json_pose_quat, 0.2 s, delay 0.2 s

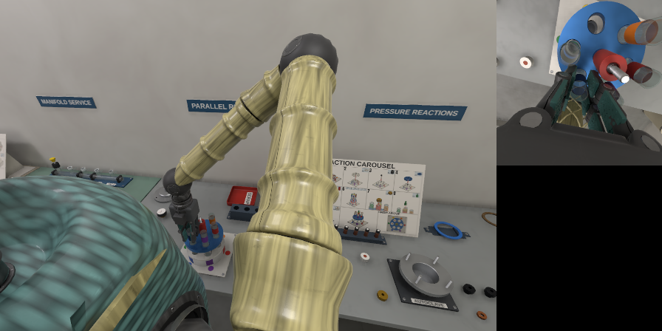R 488 161 148, -1 0 -100, 12 -99 0, 20. Base. Camera 24 -238 789, 79 29 -54, 32 -95 -4
{"arm": {"position": [0.488, 0.161, 0.148], "rotation": [0.002, 0.998, 0.062, -0.003], "gripper": 0.020}, "base": [0.000, 0.000, 0.000]}

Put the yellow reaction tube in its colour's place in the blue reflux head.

{"arm": {"position": [0.488, 0.161, 0.147], "gripper": 0.033}}
